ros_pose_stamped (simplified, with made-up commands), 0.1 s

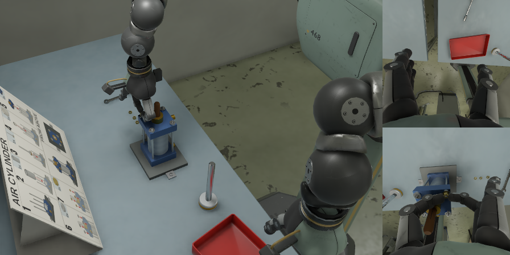R 549 -194 156, 0 1 -100, 1 -100 -1, 5, tips 0 -12 129, 23 87 141, 0 11 131, -23 85 142. L 536 401 340, 0 0 -100, 0 -100 0, 126, tips 0 76 145, 23 -74 147, 0 -74 147, -23 -74 147. Base. Camera 866 606 996, -35 -60 -72, -88 47 4
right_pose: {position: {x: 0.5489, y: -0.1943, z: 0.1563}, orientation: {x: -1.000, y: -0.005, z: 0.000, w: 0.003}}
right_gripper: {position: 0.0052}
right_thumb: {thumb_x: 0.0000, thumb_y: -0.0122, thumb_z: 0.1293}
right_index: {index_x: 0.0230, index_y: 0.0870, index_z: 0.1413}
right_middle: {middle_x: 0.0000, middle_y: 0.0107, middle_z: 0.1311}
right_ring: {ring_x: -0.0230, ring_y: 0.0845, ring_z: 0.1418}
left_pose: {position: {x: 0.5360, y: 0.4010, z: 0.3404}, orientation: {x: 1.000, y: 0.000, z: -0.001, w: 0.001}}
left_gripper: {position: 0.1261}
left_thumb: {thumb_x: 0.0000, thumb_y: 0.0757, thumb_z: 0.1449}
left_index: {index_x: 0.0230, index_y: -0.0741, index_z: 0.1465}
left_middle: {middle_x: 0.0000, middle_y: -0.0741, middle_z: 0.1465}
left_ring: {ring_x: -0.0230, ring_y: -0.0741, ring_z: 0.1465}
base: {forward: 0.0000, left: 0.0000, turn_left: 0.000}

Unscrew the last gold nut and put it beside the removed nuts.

right_pose: {position: {x: 0.5489, y: -0.1945, z: 0.1555}, orientation: {x: -1.000, y: -0.023, z: 0.001, w: 0.001}}
right_gripper: {position: 0.0003}
right_thumb: {thumb_x: 0.0000, thumb_y: -0.0048, thumb_z: 0.1247}
right_index: {index_x: 0.0230, index_y: 0.0901, index_z: 0.1389}
right_middle: {middle_x: 0.0000, middle_y: -0.0019, middle_z: 0.1236}
right_ring: {ring_x: -0.0230, ring_y: 0.0793, ring_z: 0.1443}
left_pose: {position: {x: 0.5365, y: 0.4010, z: 0.3404}, orientation: {x: 1.000, y: 0.000, z: -0.001, w: 0.001}}
base: {forward: 0.0000, left: 0.0001, turn_left: 0.001}
